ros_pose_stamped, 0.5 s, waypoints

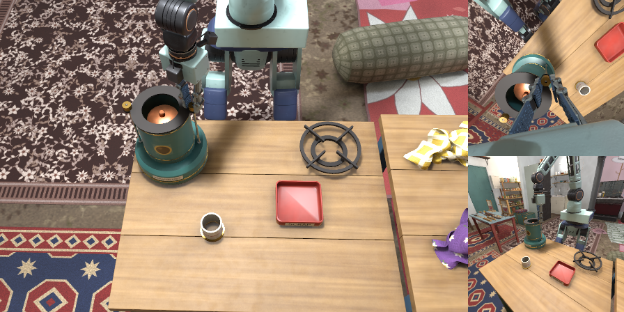R 363 -146 268, 0 0 -100, 49 87 0, 22. Base. Camera 1042 11 1134, -51 -4 -86, -4 100 -3
pose: {position: {x: 0.3630, y: -0.1463, z: 0.2678}, orientation: {x: -0.252, y: -0.968, z: 0.000, w: 0.001}}
gripper: {position: 0.0216}
base: {forward: 0.0000, left: 0.0000, turn_left: 0.000}

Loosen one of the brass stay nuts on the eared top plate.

pose: {position: {x: 0.3629, y: -0.1463, z: 0.2678}, orientation: {x: -0.250, y: -0.968, z: 0.001, w: 0.001}}
gripper: {position: 0.0328}
base: {forward: 0.0000, left: -0.0001, turn_left: 0.000}
